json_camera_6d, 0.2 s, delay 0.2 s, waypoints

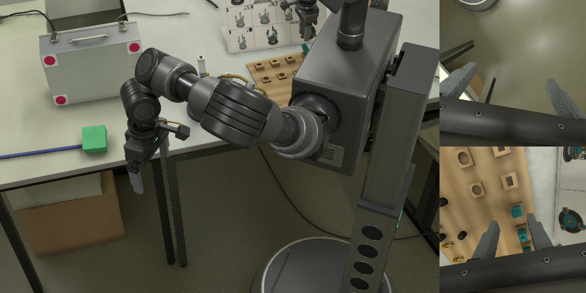R 324 -430 2315, 3 70 71, -26 -68 68, 44. L -154 53 1371, 3 70 71, -42 66 -63, 110. Base. Camera 1494, -3 -70 -71
{"right": {"position": [0.324, -0.430, 2.315], "rotation": [-0.964, 0.209, -0.162, -0.263, -0.680, 0.684], "gripper": 0.044}, "left": {"position": [-0.154, 0.053, 1.371], "rotation": [0.907, 0.281, -0.315, -0.421, 0.657, -0.625], "gripper": 0.110}, "base": [0.000, 0.000, 0.000]}

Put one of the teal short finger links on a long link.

{"right": {"position": [0.333, -0.426, 2.334], "rotation": [-0.960, 0.223, -0.169, -0.278, -0.676, 0.682], "gripper": 0.044}, "left": {"position": [-0.155, 0.053, 1.371], "rotation": [0.907, 0.281, -0.315, -0.421, 0.657, -0.625], "gripper": 0.110}, "base": [0.000, 0.000, 0.001]}
